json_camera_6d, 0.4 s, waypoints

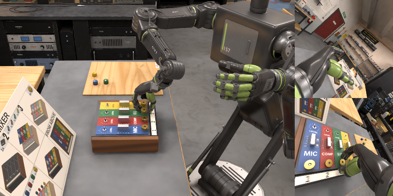R -13 43 1180, -2 83 55, -87 -28 40, 33, tips 15 22 124, 24 70 125, 6 70 125, -10 40 61, -22 40 55. L 189 -69 766, -95 -25 18, 28 -41 87, 96, tips 15 12 123, 21 -106 124, 4 -106 125, -13 -107 122, -28 -104 102. Base. Camera 782, 2 -83 -55
{"right": {"position": [-0.013, 0.043, 1.180], "rotation": [-0.489, 0.474, -0.733, -0.872, -0.281, 0.400], "gripper": 0.033, "thumb": [0.015, 0.022, 0.124], "index": [0.024, 0.070, 0.125], "middle": [0.006, 0.070, 0.125], "ring": [-0.010, 0.040, 0.061], "little": [-0.022, 0.040, 0.055]}, "left": {"position": [0.189, -0.069, 0.766], "rotation": [0.144, -0.875, -0.462, 0.277, -0.413, 0.868], "gripper": 0.096, "thumb": [0.015, 0.012, 0.123], "index": [0.021, -0.106, 0.124], "middle": [0.004, -0.106, 0.125], "ring": [-0.013, -0.107, 0.122], "little": [-0.028, -0.104, 0.102]}, "base": [0.000, 0.000, 0.000]}

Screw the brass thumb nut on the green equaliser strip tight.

{"right": {"position": [-0.013, 0.043, 1.180], "rotation": [-0.104, 0.547, -0.831, -0.995, -0.064, 0.083], "gripper": 0.032, "thumb": [0.015, 0.023, 0.125], "index": [0.023, 0.070, 0.125], "middle": [0.007, 0.070, 0.125], "ring": [-0.010, 0.040, 0.064], "little": [-0.022, 0.040, 0.058]}, "left": {"position": [0.189, -0.069, 0.766], "rotation": [0.145, -0.875, -0.461, 0.276, -0.412, 0.868], "gripper": 0.096, "thumb": [0.015, 0.012, 0.123], "index": [0.021, -0.106, 0.124], "middle": [0.004, -0.106, 0.125], "ring": [-0.013, -0.107, 0.122], "little": [-0.028, -0.104, 0.102]}, "base": [0.000, 0.000, 0.000]}
